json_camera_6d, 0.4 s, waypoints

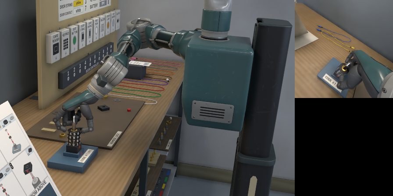R -222 108 1235, -6 99 8, -100 -7 0, 28, tips 16 17 107, 16 76 107, 7 44 70, -10 41 61, -22 40 54. Base. Camera 605, 6 -94 -32
{"arm": {"position": [-0.222, 0.108, 1.235], "rotation": [-0.008, 0.081, -0.997, -0.998, -0.065, 0.003], "gripper": 0.028, "thumb": [0.016, 0.017, 0.107], "index": [0.016, 0.076, 0.107], "middle": [0.007, 0.044, 0.070], "ring": [-0.010, 0.041, 0.061], "little": [-0.022, 0.040, 0.054]}, "base": [0.000, 0.000, 0.000]}

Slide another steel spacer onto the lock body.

{"arm": {"position": [-0.221, 0.050, 1.223], "rotation": [-0.201, 0.057, -0.978, -0.973, -0.127, 0.193], "gripper": 0.027, "thumb": [0.016, 0.017, 0.107], "index": [0.016, 0.076, 0.107], "middle": [0.007, 0.044, 0.074], "ring": [-0.010, 0.040, 0.066], "little": [-0.021, 0.039, 0.058]}, "base": [0.000, 0.000, 0.000]}
